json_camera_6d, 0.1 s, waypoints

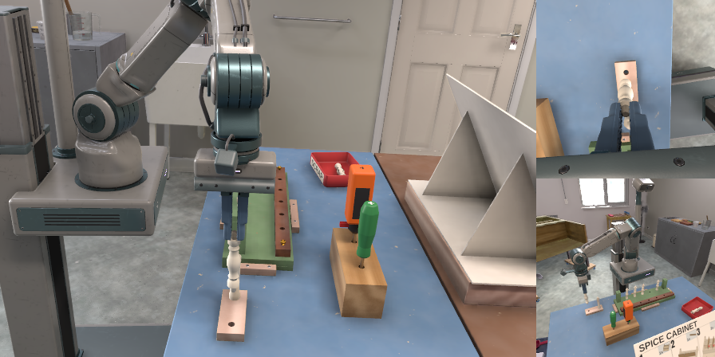R -50 77 735, -5 91 40, -100 -4 -2, 8. Base. Camera 563, 5 -91 -41
{"arm": {"position": [-0.050, 0.077, 0.735], "rotation": [0.002, 0.405, -0.914, -0.999, -0.043, -0.021], "gripper": 0.008}, "base": [0.000, 0.000, 0.000]}

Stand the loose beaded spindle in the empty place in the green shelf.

{"arm": {"position": [-0.048, 0.047, 0.729], "rotation": [0.003, 0.406, -0.914, -0.999, -0.044, -0.022], "gripper": 0.000}, "base": [0.000, 0.000, 0.000]}
